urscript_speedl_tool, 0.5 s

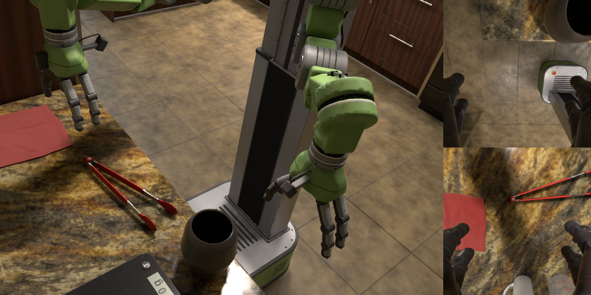R -251 562 731, 0 100 0, 66 0 -75, 119, tips 18 -68 147, 18 68 147, -18 68 147, -18 -68 147. L 221 589 497, 0 100 0, -61 0 79, 126, tips 18 74 147, 18 -74 147, -18 -74 147, -18 74 147. Camera 773, 8 66 75, 99 -12 0

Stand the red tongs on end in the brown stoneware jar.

speedl(in_tool([0.039, 0.080, 0.073, 0.00, -0.01, -1.02]), a=5) # right
rq_move(82) # right
set_thumb([0.000, 0.018, 0.000]) # right
set_index([0.000, -0.034, 0.000]) # right
set_middle([0.000, -0.034, 0.000]) # right
set_ring([0.000, 0.035, 0.000]) # right
speedl(in_tool([-0.001, -0.092, -0.001, 0.00, 0.00, 0.00]), a=5) # left
rq_move(0) # left
set_thumb([0.000, 0.000, 0.000]) # left
set_index([0.000, 0.000, 0.000]) # left
set_middle([0.000, 0.000, 0.000]) # left
set_ring([0.000, 0.000, 0.000]) # left
